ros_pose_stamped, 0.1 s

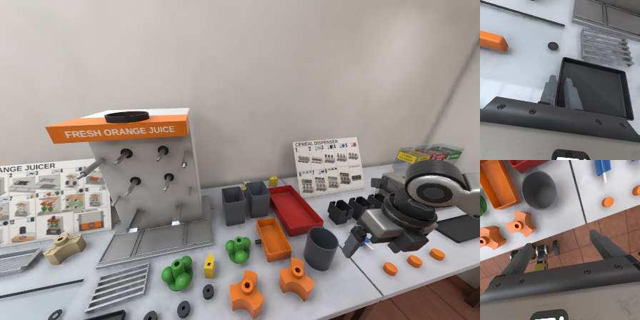R 355 -340 195, 16 0 -99, 1 -100 0, 110. L 287 406 22, 76 11 -64, 14 -99 0, 18. Base. Camera 132 -8 544, 90 -8 -42, -9 -100 0
right_pose: {position: {x: 0.3550, y: -0.3402, z: 0.1949}, orientation: {x: 0.997, y: 0.004, z: 0.079, w: 0.001}}
right_gripper: {position: 0.1100}
left_pose: {position: {x: 0.2868, y: 0.4056, z: 0.0216}, orientation: {x: -0.904, y: -0.064, z: -0.422, w: 0.030}}
left_gripper: {position: 0.0184}
base: {forward: 0.0000, left: 0.0000, turn_left: 0.000}

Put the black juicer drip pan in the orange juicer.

right_pose: {position: {x: 0.3549, y: -0.3403, z: 0.1950}, orientation: {x: 0.997, y: 0.003, z: 0.079, w: 0.001}}
left_pose: {position: {x: 0.2875, y: 0.4056, z: 0.0206}, orientation: {x: -0.904, y: -0.065, z: -0.422, w: 0.031}}
base: {forward: -0.0001, left: 0.0000, turn_left: 0.000}
